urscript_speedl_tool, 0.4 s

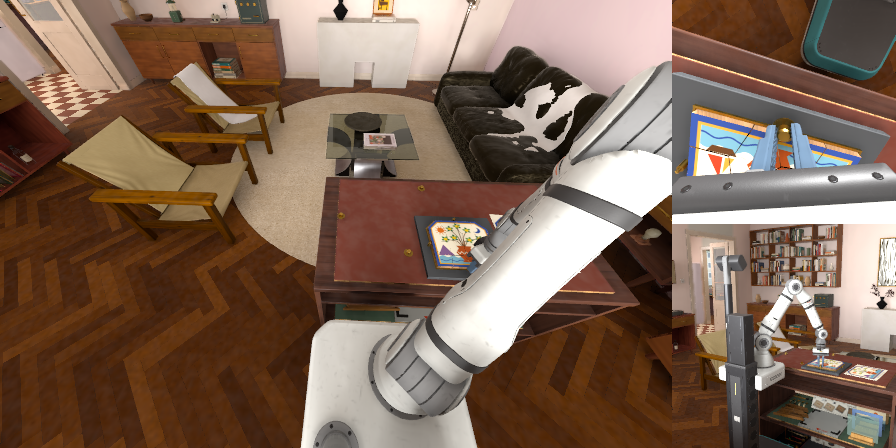R 447 653 339, 0 100 0, -94 0 -33, 16. Base. Head 3 52. Camera 1530, 0 78 62, 100 0 0

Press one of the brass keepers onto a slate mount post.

speedl(in_tool([0.001, 0.001, 0.022, 0.00, 0.00, 0.00]), a=5)
rq_move(255)
set_base([0.000, 0.000, 0.000])
set_head([0.00, 0.00])
